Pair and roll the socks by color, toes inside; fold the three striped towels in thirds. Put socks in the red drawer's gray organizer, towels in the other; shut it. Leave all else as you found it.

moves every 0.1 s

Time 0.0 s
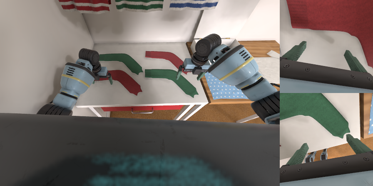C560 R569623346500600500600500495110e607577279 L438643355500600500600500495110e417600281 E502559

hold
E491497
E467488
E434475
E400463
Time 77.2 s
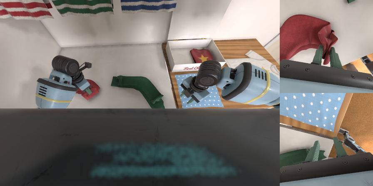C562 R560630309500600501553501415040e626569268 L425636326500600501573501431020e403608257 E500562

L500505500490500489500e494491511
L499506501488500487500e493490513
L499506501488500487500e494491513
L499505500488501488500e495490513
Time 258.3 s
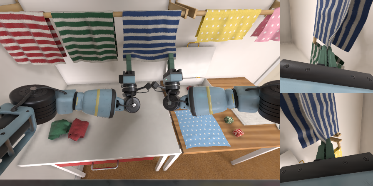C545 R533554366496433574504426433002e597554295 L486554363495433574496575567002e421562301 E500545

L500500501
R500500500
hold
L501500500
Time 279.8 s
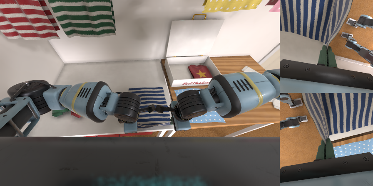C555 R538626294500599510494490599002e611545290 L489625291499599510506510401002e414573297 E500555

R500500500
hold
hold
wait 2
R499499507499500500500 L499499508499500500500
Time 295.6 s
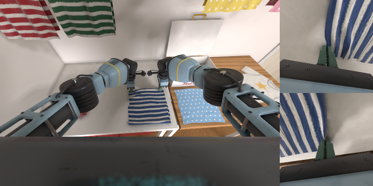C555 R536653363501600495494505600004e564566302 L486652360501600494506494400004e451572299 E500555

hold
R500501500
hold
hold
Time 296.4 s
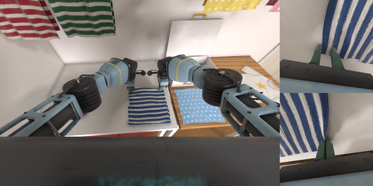C555 R536653364501600495494505600003e563567302 L486652362501600496506496400032e453571299 E500555

L499502503502500500500
hold
L499503500502500501500
L499503500502500500500
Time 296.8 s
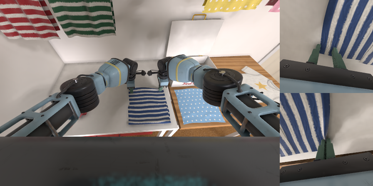C555 R536653364501600495494505600003e564566302 L486652362500600499506499400034e451572299 E500555

L499502500501500500500
hold
hold
L499503498500500500495
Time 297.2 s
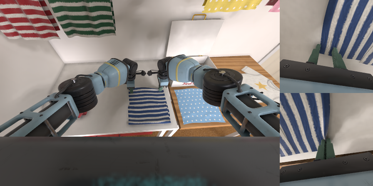C555 R536653364501600495494505600003e564566302 L486652362500600499506499400034e450572300 E500555

L499503497
L500503497500500500495
L500503497500500500495
L500503496
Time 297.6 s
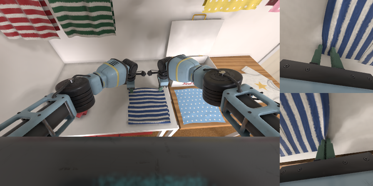C555 R536653364501600495494505600003e564566302 L486652361500600500506500400024e447572300 E500555

L500503496500500500495
hold
L499503498500500500495
hold
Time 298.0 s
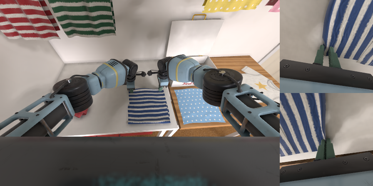C555 R536653364501600495494505600003e564566302 L486652360500600500506500400014e445573300 E500555

L499503499500500500495
hold
L499503499500500500497
hold
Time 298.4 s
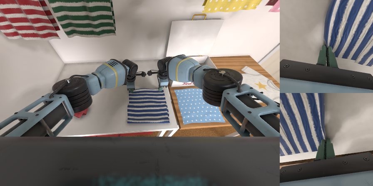C555 R536653364501600495494505600003e564566302 L486652360500600500505500400004e445573300 E500555

L499503500499499500497
hold
hold
R500496499503500500500 L499497497
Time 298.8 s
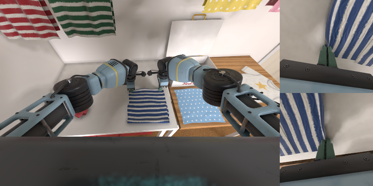C555 R536653363501600495494505600003e564566302 L486652360500600499506499400002e446573300 E500555

R500491496505500500500e528482503 L499490495
R502487491504500500500 L499486492500500500505
R501486487 L499487489
R501487485 L499490488
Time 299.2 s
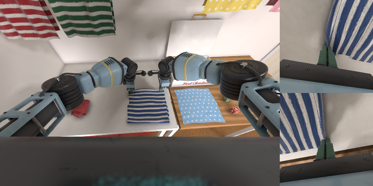C555 R536647359500600500494500600003e575559303 L486647356500600500506500400002e437571301 E500555

R501487486 L500490488
R501488486 L501489487
R501487486 L500489487
R501488486 L500489488
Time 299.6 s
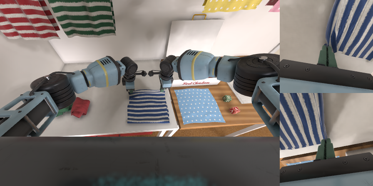C555 R536642354500600500494500600003e582554302 L486642352500600500506500400002e430570301 E500555

R500488486500500500500 L500489488
R501487486501500500500 L500489488501500500500
R501486487502500500500 L500489488502500500500
R500487487502500500500e512485497 L500488488502500501500
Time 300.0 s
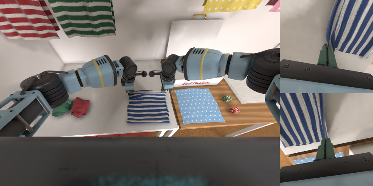C555 R536636347500600502494498600003e589549301 L486637346500600502506502400002e425569301 E500555

R501487487502500500500 L500488488502500501500
R501487487502500500500 L500488488502500500500e489492501
R501487486502500500500 L501489488502500500500
R500486487502500500500 L500489489
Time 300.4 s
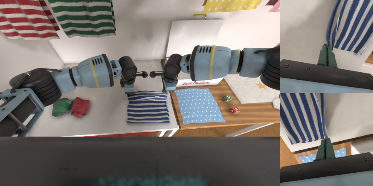C555 R536631342500600505494495600003e594543299 L486632341500600505506505400002e420566301 E500555

R500488487502500500500 L500489488502500500500
R500495485504500500500 L500495486504500500500
R501503483506500500500 L501503484506500501500
R501509484506500500500 L501509485506500501500
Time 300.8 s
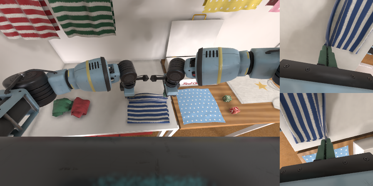C555 R536629336500599511494489599003e598541297 L486630335499599511506511401002e416566301 E500555

R501511487506500500500 L500511487506500501500
R500513488506500500500e504503498 L500512489506500500500
R501514488507500501500e504504498 L500512489507500500500
R501513488507500501500 L500511489507500501500
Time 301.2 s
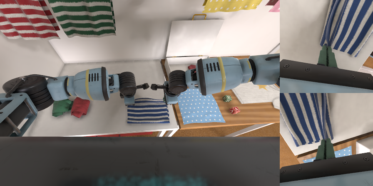C555 R536634330499598522494478597003e601542296 L486635329499598522506522403002e414569299 E500555

R501513487506500500500 L500511489506500501500
R501512488506500500500 L500511489506500501500
R500513488506500500500 L500512489506500500500
R500513488506500500500 L500511489506500500500
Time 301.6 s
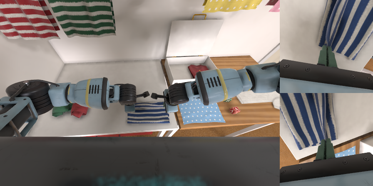C555 R536640324498595531494469595003e602546295 L486640325499595531506531405002e413572297 E500555

R501512488506501500500 L500510490506500501500
R501512488506500500500 L500511489506500501500
R501512488506500500500 L501511489506500501500
R501512489506500501500 L500511489506500501500
